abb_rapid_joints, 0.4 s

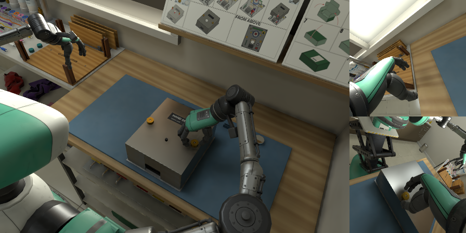R joints 115 51 -98 80 135 -93 -87, 509 -210 133, 0 1 -100, -47 88 0, 33, tips 15 22 124, 24 70 125, 6 70 125, -10 41 66, -22 40 59. L joints 143 69 -122 99 79 -68 46, 583 376 171, 0 -1 -100, -97 -26 0, 79, tips 14 0 124, 24 -94 125, 7 -94 126, -10 -40 66, -22 -39 60. Torso joints 184. Base. Camera 40 -391 811, 58 32 -75, 52 -85 4
T_ROB_R: MoveAbsJ [115.4,50.6,-98.3,79.8,135.4,-92.5,-87.4], vmax, fine, tool0;
T_ROB_R: g_MoveTo 33.0;
T_ROB_R: Set_thumb [15.1,22.5,124.2];
T_ROB_R: Set_index [23.7,70.5,125.2];
T_ROB_R: Set_middle [6.3,70.5,125.3];
T_ROB_R: Set_ring [-10.0,40.6,66.4];
T_ROB_R: Set_little [-21.5,39.6,59.4];
T_ROB_L: MoveAbsJ [142.7,69.3,-121.6,99.0,79.4,-67.7,45.7], vmax, fine, tool0;
T_ROB_L: g_MoveTo 78.6;
T_ROB_L: Set_thumb [14.5,0.0,124.1];
T_ROB_L: Set_index [23.9,-93.6,124.9];
T_ROB_L: Set_middle [6.7,-93.7,125.6];
T_ROB_L: Set_ring [-9.8,-40.0,66.1];
T_ROB_L: Set_little [-21.7,-38.7,59.7];
Set_torso [184.1];
Set_base [0.0,0.0,0.0];

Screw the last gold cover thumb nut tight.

T_ROB_R: MoveAbsJ [113.4,41.0,-96.9,70.2,132.8,-108.5,-109.4], vmax, fine, tool0;
T_ROB_R: g_MoveTo 24.6;
T_ROB_R: Set_thumb [15.1,27.5,124.2];
T_ROB_R: Set_index [23.7,66.4,125.2];
T_ROB_R: Set_middle [6.3,65.5,125.3];
T_ROB_R: Set_ring [-10.0,40.5,66.7];
T_ROB_R: Set_little [-21.0,39.7,59.5];
T_ROB_L: MoveAbsJ [142.7,69.3,-121.6,99.1,79.4,-67.7,45.8], vmax, fine, tool0;
T_ROB_L: g_MoveTo 78.8;
T_ROB_L: Set_thumb [14.3,-0.3,124.3];
T_ROB_L: Set_index [24.0,-94.0,125.0];
T_ROB_L: Set_ring [-9.9,-40.3,65.5];
T_ROB_L: Set_little [-21.5,-38.7,59.7];
Set_base [-0.1,0.0,0.0];
